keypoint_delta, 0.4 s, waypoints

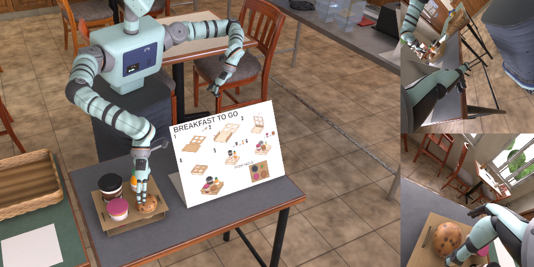R -181 955 959, 0 100 0, -5 0 -100, 81, tips 13 -14 101, 17 89 104, 4 94 104. L 101 970 1607, 7 99 8, 63 -10 77, 0, tips 54 -81 67, 19 -56 81, 4 -58 86. Base. Camera 1853, 0 60 80, 100 -1 0

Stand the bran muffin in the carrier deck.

R466437516499500499499500499t500500500i500503498m500499500 L500500500500500500500500500t500500500i500500500m500500500
